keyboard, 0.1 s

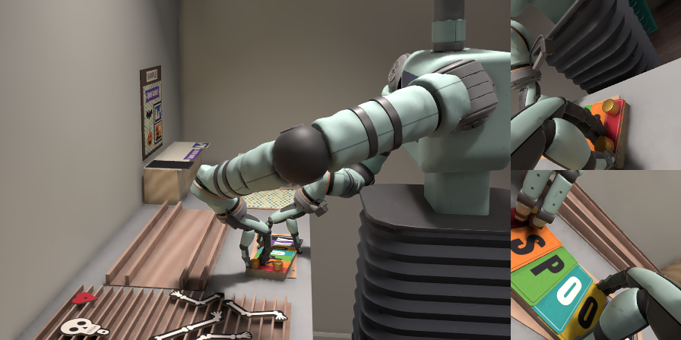R 69 497 1221, -2 100 0, -97 -2 24, 81, tips 13 -6 105, 18 87 105, 3 87 106. L 10 475 1090, 0 100 0, -84 0 -55, 17, tips 13 -23 104, 20 -53 105, 5 -51 106. Base. Camera 505, 1 25 97, 100 -2 0

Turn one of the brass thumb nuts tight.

R> x15 L> x17 thumb 1 -9 -3 index -1 4 -2 middle 0 5 -3
